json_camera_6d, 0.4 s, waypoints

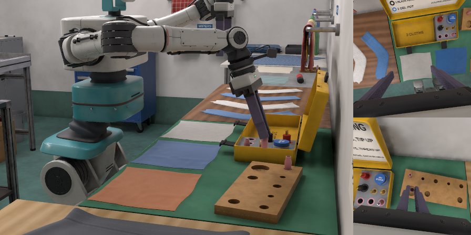R 233 40 1297, 33 94 10, -35 22 -91, 17. L 165 -235 1716, 1 97 23, -28 23 -93, 128. Base. Camera 1265, -1 -97 -23
{"right": {"position": [0.233, 0.040, 1.297], "rotation": [0.877, -0.265, -0.401, -0.350, 0.221, -0.910], "gripper": 0.017}, "left": {"position": [0.165, -0.235, 1.716], "rotation": [0.960, 0.059, -0.274, -0.280, 0.226, -0.933], "gripper": 0.128}, "base": [0.000, 0.000, 0.000]}

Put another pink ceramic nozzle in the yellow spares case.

{"right": {"position": [0.220, 0.007, 1.444], "rotation": [0.898, -0.276, -0.342, -0.283, 0.232, -0.931], "gripper": 0.011}, "left": {"position": [0.165, -0.235, 1.716], "rotation": [0.960, 0.059, -0.274, -0.280, 0.226, -0.933], "gripper": 0.128}, "base": [0.000, 0.000, 0.000]}
